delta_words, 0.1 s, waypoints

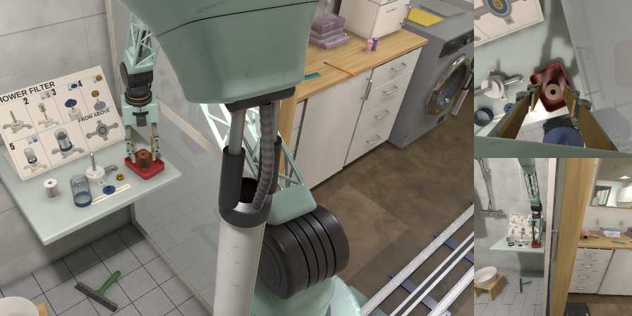R -270 1055 1242, 0 100 0, 97 0 26, 60. Base. Camera 1116, 5 64 76, 100 -7 0

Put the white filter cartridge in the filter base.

R down 1 tipaway 0 B500500500
